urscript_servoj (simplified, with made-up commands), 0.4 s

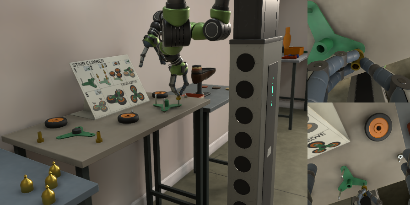R joints 7 4 103 39 -95 109, 503 -200 205, 0 0 -100, -32 -95 0, 126, tips 0 -75 146, 12 74 147, -12 74 147. L joints -51 5 80 37 -74 105, 304 -143 74, 0 5 -100, -49 -87 -5, 3, tips 0 10 146, 12 -8 146, -12 -12 147. Torso joints 820. Base. Camera -470 1143 398, 57 -79 -24, -81 -58 -4
right: servoj([0.1135, 0.0624, 1.7894, 0.6821, -1.6512, 1.9099])
right: rq_move(0)
right: set_thumb([0.000, -0.075, 0.146])
right: set_index([0.012, 0.074, 0.147])
right: set_middle([-0.012, 0.074, 0.147])
left: servoj([-0.8827, 0.0814, 1.3915, 0.6391, -1.2876, 1.8241])
left: rq_move(250)
left: set_thumb([0.000, 0.010, 0.146])
left: set_index([0.012, -0.008, 0.146])
left: set_middle([-0.012, -0.012, 0.147])
set_torso([0.820])
set_base([0.000, 0.000, 0.0000])

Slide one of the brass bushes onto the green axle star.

left: servoj([-0.8823, 0.0988, 1.2949, 0.6549, -1.2224, 1.7721])
left: rq_move(255)
left: set_thumb([0.000, 0.007, 0.144])
left: set_index([0.012, -0.006, 0.146])
left: set_middle([-0.012, -0.006, 0.145])
set_base([0.000, 0.000, -0.0001])
